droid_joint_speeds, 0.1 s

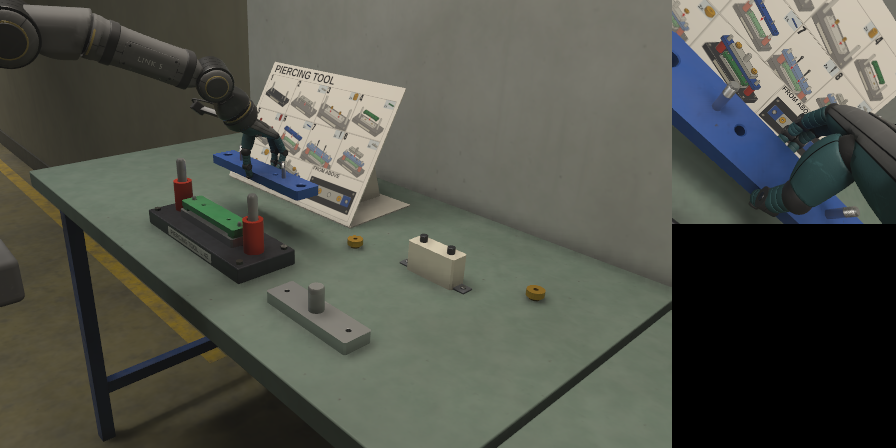R joints 31 37 19 77 2 32 -22, 624 -133 119, 1 0 -100, 100 3 1, 46, tips 13 9 105, 20 68 105, 5 68 105. Torso joints 545. Base. Camera 0 -1093 500, 59 70 -40, 77 -64 2

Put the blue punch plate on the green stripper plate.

[0.45, -0.66, 0.20, 0.64, 0.32, 0.07, -0.32, 0.61, 0.000, 0.000, 0.000, 0.000, 0.000, 0.000, 0.000, 0.000, 0.000, 0.000, 0.000, 0.000, 0.00]
